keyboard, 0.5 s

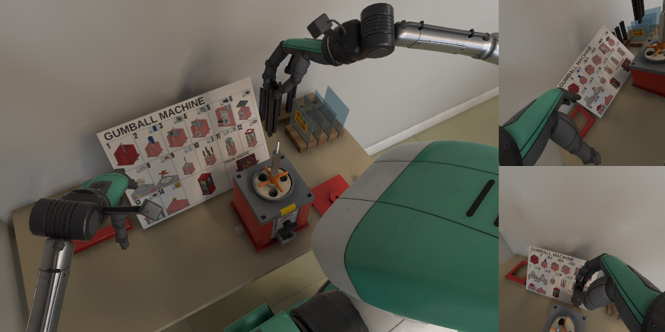R 55 496 521, -45 86 -22, -45 0 89, 14, tips 15 34 124, 24 62 125, 7 62 125, -10 42 56, -22 42 51. L -226 608 299, -1 100 0, 9 0 -100, 96, tips 15 16 121, 21 -108 123, 4 -110 123, -13 -111 119, -28 -108 100. Base. Camera 925, 1 83 56, 100 -1 0

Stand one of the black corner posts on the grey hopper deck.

R> a62 f78 s38 q1 x14
